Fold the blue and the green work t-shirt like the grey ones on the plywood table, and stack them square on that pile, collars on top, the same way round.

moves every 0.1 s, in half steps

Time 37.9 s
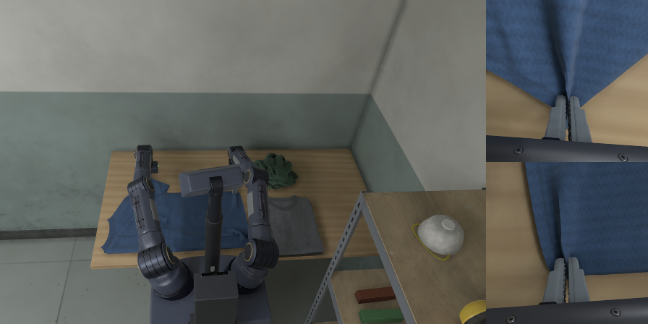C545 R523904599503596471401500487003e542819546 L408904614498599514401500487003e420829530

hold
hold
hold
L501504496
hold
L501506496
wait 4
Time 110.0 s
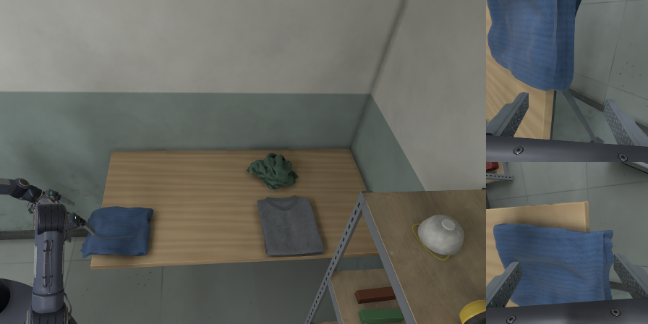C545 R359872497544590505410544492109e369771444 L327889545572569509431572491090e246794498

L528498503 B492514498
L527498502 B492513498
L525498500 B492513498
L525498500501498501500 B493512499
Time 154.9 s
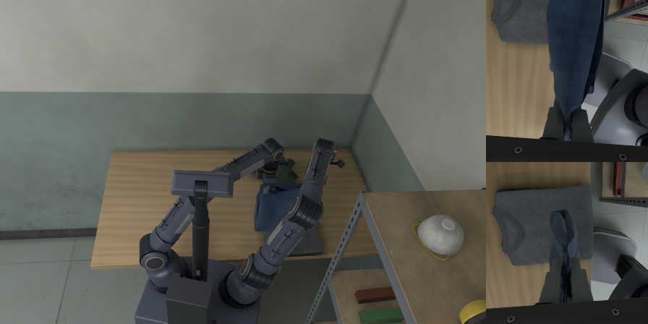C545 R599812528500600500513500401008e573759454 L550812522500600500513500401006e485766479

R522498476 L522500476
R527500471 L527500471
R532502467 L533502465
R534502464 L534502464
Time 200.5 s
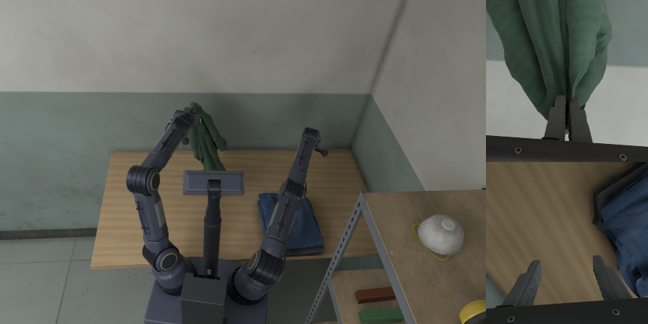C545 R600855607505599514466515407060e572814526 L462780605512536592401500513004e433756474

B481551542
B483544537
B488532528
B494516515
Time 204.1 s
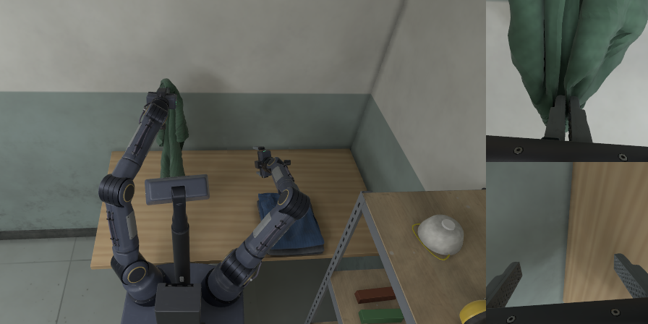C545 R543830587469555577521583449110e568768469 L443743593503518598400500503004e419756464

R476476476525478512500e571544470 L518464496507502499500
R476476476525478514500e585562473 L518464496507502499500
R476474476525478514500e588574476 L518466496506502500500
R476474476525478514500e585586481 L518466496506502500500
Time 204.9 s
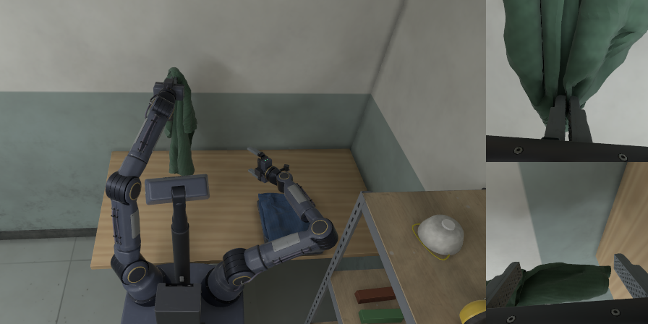C545 R534821578438520576512598484110e598797461 L451730593506510599400500506004e424756468

R501496496500500500500 L500502494500500500500
hold
hold
hold
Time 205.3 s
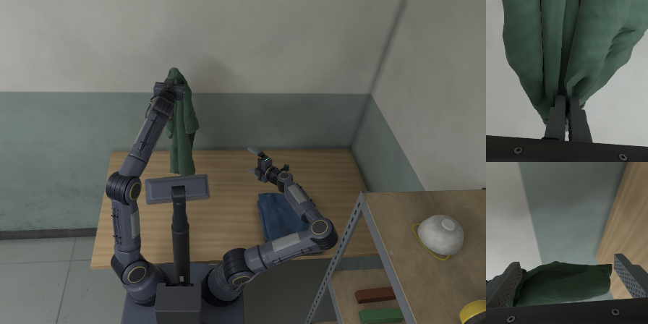C545 R534821578438520576512598484110e598797461 L451730593506511599400500506004e424756467

hold
hold
hold
hold
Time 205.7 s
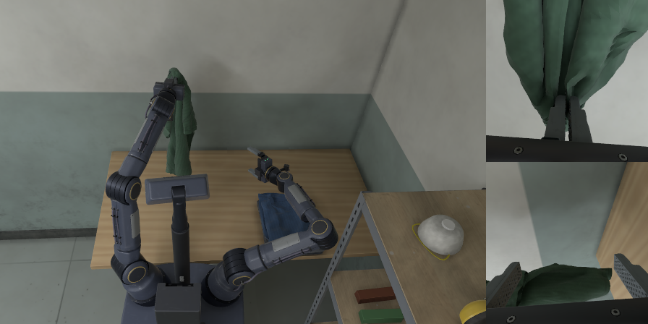C545 R534821578438520576512598484110e598797461 L451730593506511599400500506004e424756467

hold
hold
hold
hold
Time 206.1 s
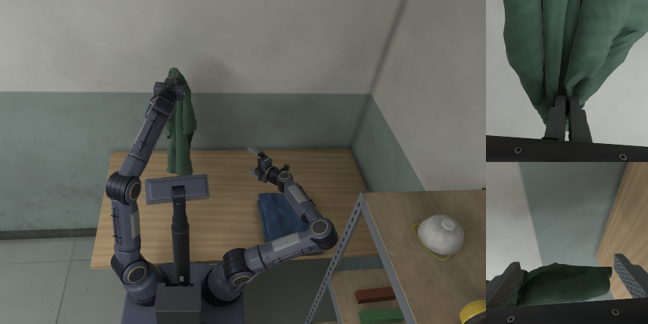C545 R534821578438520576512598484110e598797461 L451730593506511599400500506004e424756467

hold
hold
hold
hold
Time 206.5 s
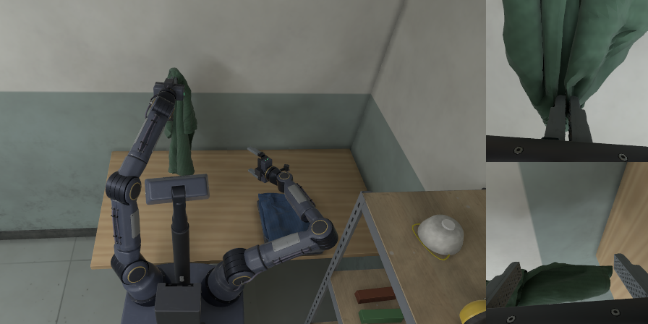C545 R534821578438520576512598484110e598797461 L451730593506511599400500506004e424756467

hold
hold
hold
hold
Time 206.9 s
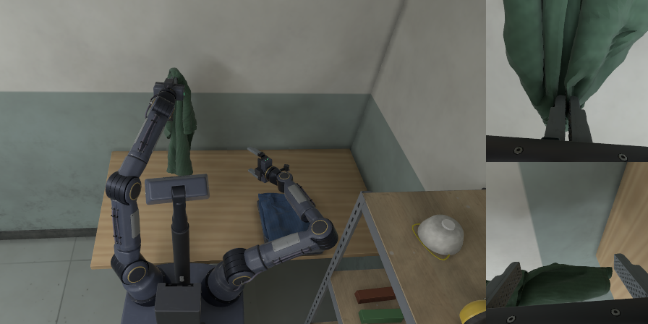C545 R534821578438520576512598484110e598797461 L451730593506511599400500506004e424756467

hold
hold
B500505500
B498517500
B497533500
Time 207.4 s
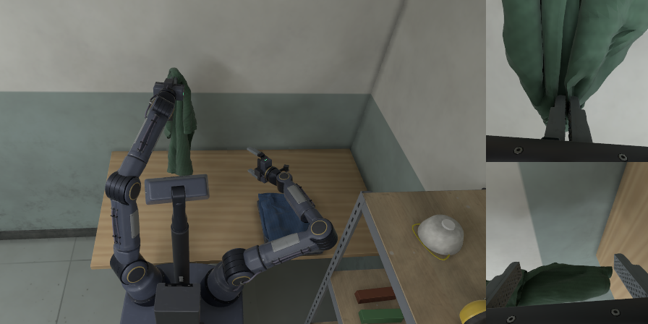C545 R533821578438520576511598484110e595797460 L450730593506511599400500506004e421756467

B496546500
B495553500
B495554500
B495549500
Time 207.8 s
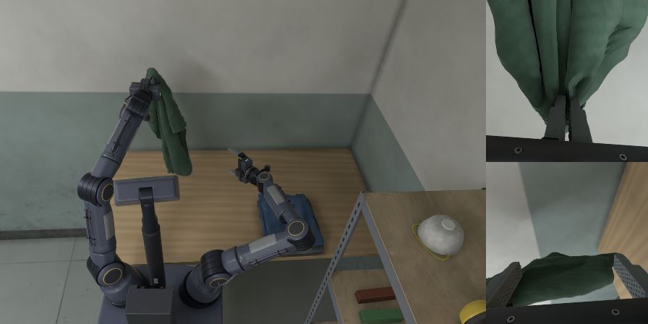C545 R513821576438520576512598484110e574797458 L430730591506511599400500506004e399756464

B496538500
B498523500
hold
hold
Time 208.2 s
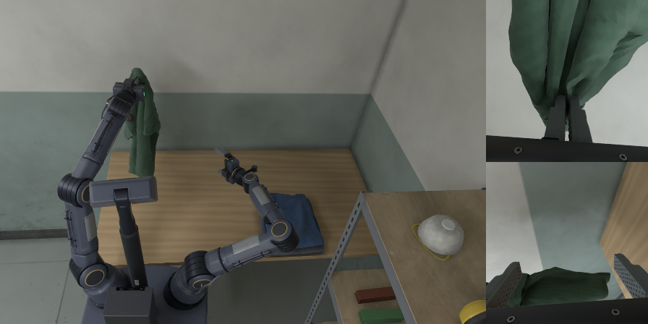C545 R499821574439520576512598484110e562797456 L415730589506511599400500506004e389756463

hold
hold
R493496496501500499500
hold
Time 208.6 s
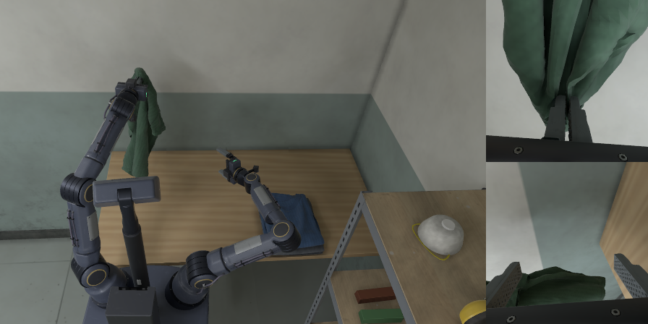C545 R500821574439520576512598484110e563797456 L417730589506511599400500506004e389756463

hold
hold
hold
hold
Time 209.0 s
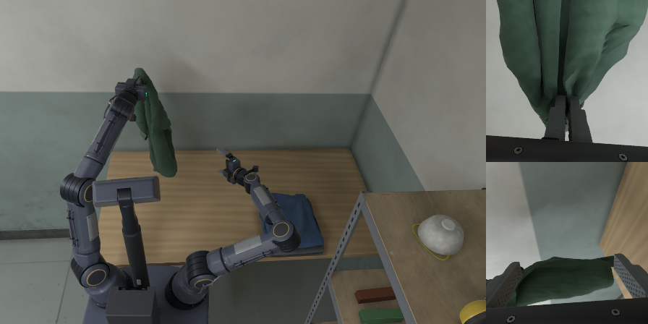C545 R500821574439520576512598484110e563797456 L417730589506511599400500506004e389756463

hold
hold
hold
hold
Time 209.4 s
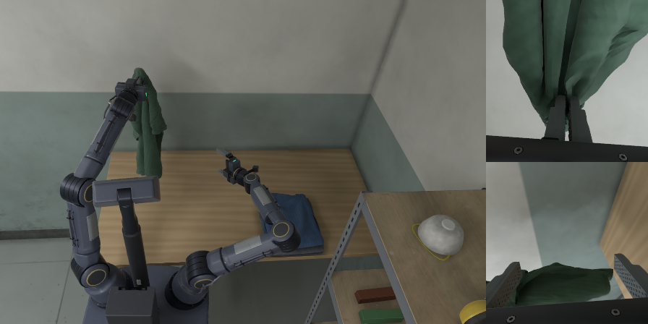C545 R500821574439520576512598484110e563797456 L417730589506511599400500506004e389756463

hold
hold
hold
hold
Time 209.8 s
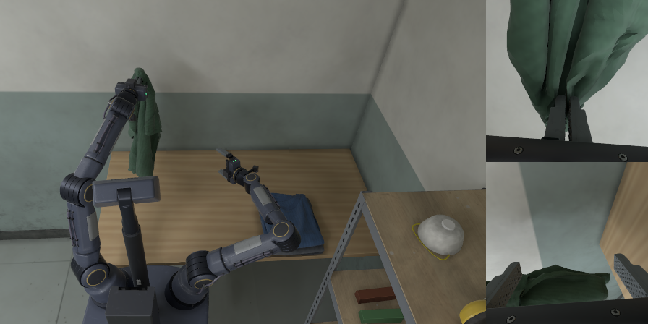C545 R500821574439520576512598484110e563797456 L417730589506511599400500506004e389756463

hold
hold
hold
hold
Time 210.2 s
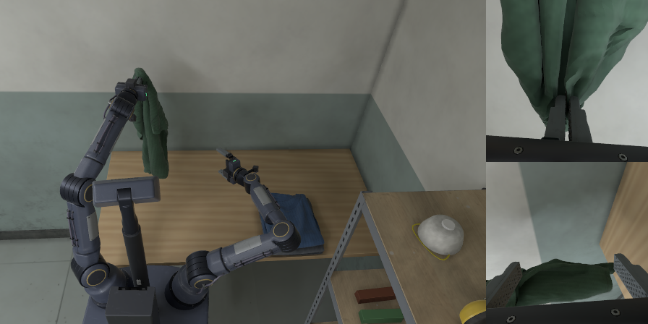C545 R500821574439520576512598484110e563797456 L417730589506511599400500506004e389756463

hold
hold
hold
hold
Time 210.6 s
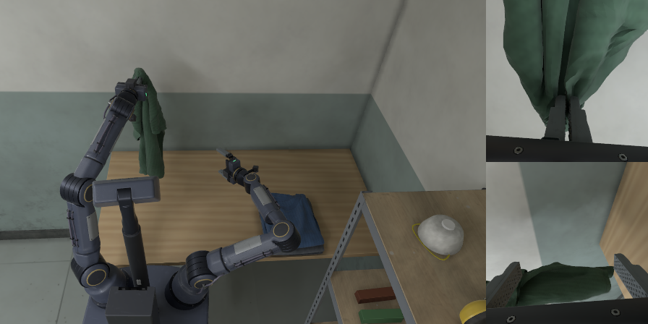C545 R500821574439520576512598484110e563797456 L417730589506511599400500506004e389756463

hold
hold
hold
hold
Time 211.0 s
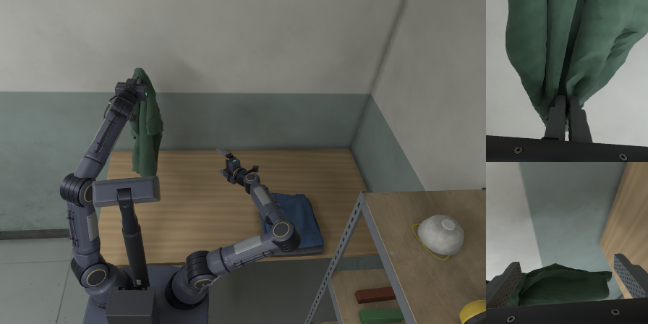C545 R500821574439520576512598484110e563797456 L417730589506511599400500506004e389756463

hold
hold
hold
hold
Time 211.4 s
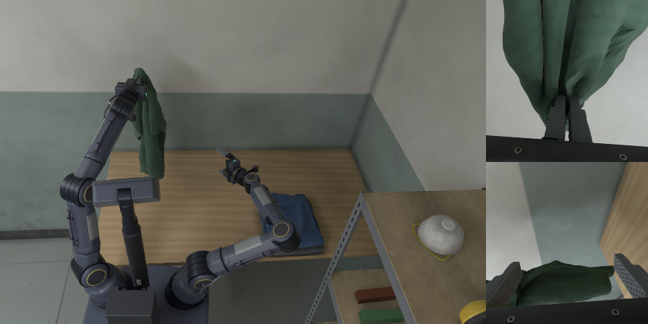C545 R500821574439520576512598484110e563797456 L417730589506511599400500506004e389756463

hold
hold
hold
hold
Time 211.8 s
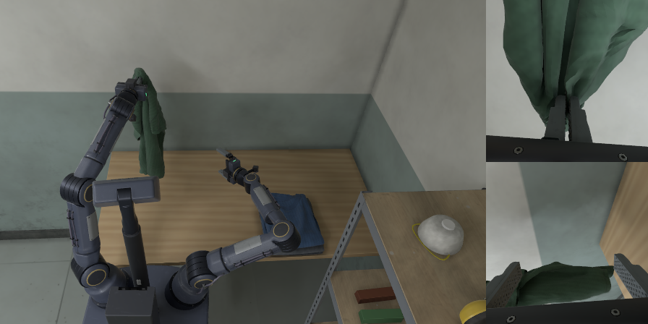C545 R500821574439520576512598484110e563797456 L417730589506511599400500506004e389756463

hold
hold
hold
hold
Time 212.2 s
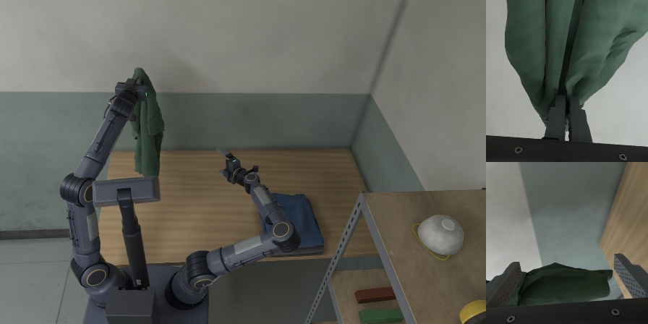C545 R500821574439520576512598484110e563797456 L417730589506511599400500506004e389756463

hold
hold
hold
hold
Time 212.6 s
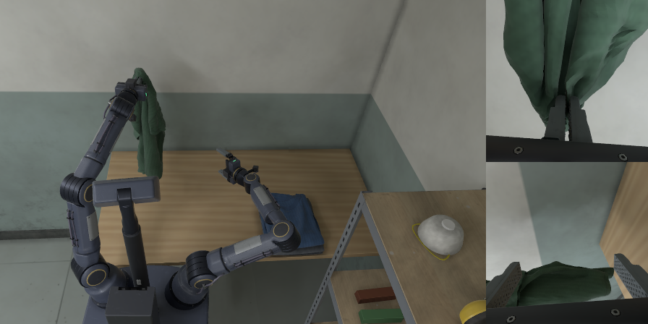C545 R500821574439520576512598484110e563797456 L417730589506511599400500506004e389756463

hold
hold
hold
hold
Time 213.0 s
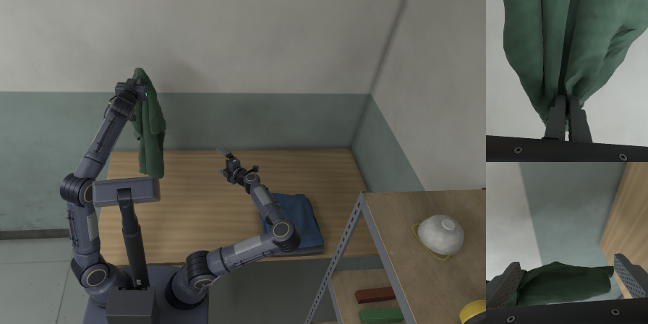C545 R500821574439520576512598484110e563797456 L417730589506511599400500506004e389756463

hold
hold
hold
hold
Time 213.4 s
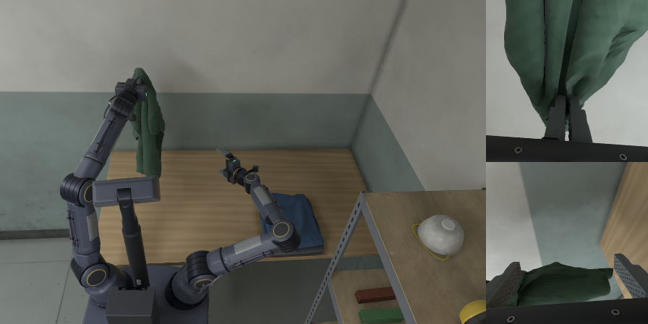C545 R500821574439520576512598484110e563797456 L417730589506511599400500506004e389756463

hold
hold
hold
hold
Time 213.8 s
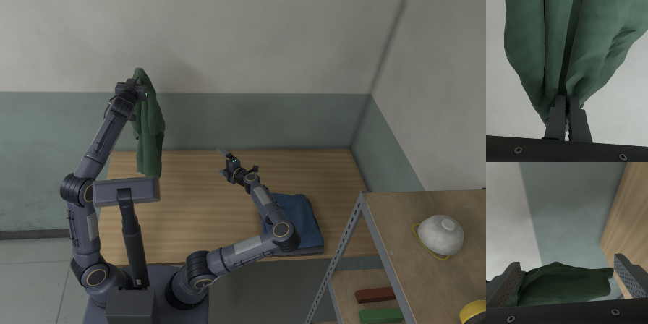C545 R500821574439520576512598484110e563797456 L417730589506511599400500506004e389756463

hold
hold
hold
R490502496501496501500
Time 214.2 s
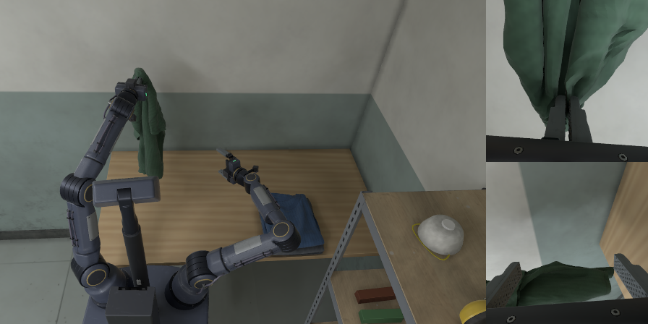C545 R500821574439520576512598484110e563797456 L417730589506511599400500506004e389756463

R479506493503490503500
R469512491503486503500
R463516491504484504500
R456520489504480504500
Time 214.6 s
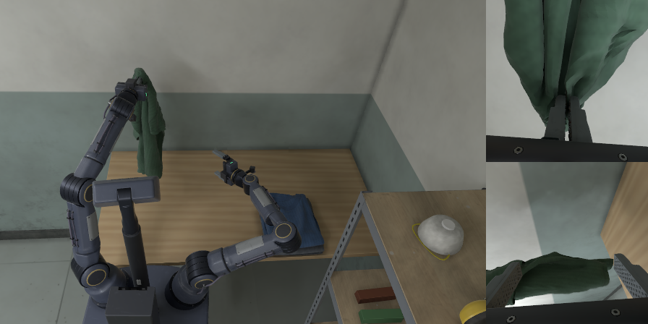C545 R494824573432517571511599487110e566804460 L417730589506511599400500506004e389756463

R452520488507478504500
R456518489506480503500
R461518488504480504500
R468514490503484503500
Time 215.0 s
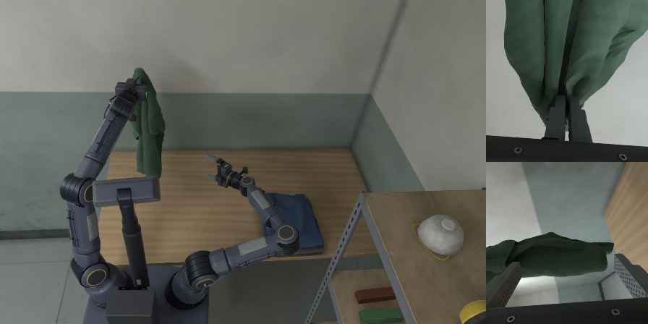C545 R485828571421512560509599493110e568816466 L417730589506511599400500506004e389756463

R476510493503488503500
R485504496
hold
hold
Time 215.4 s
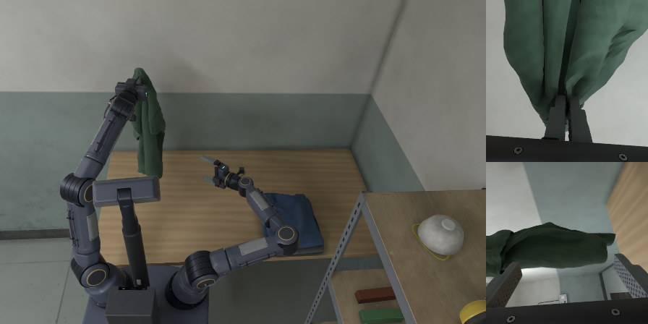C545 R482830570418510556508600494110e569821469 L417730589506511599400500506004e389756463

hold
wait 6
R500498497500500500460
R501500496497504497460e500494494 L493498496
R506502494496510493460e499480487 L489498494
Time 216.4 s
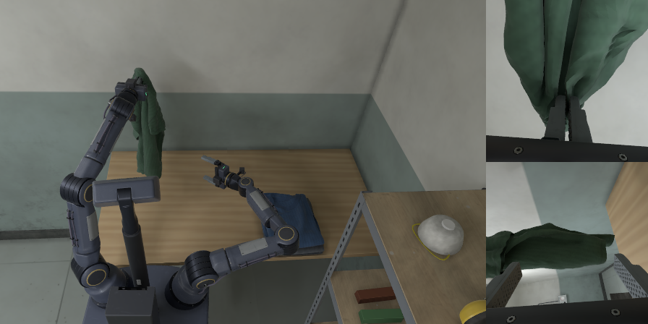C545 R483830570418511557509599493110e569820468 L417730589506511599400500506004e389756463

R509502494492518489500e496458479 L485498493
R510502493489522486500e490438473 L483498494
R513504490486526486460e481420471 L480500494500498500500
R516504490485528484460e468404470 L479500493
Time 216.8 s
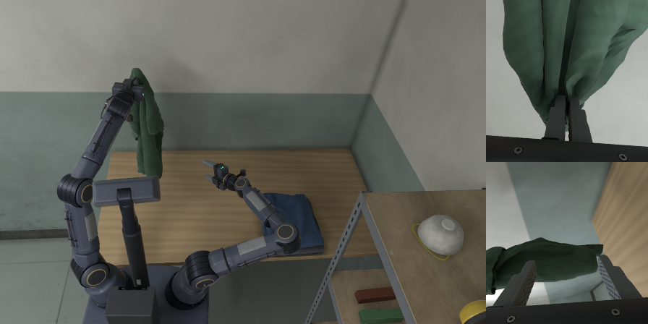C545 R485831569429523567516597484070e567808463 L414730588506511599400500506004e387756462

R519504490485528484500 L479500493
R517504489483528486500 L479500493
R520506489482528487500 L479500493
R520506489482528487500 L477502491500498500500
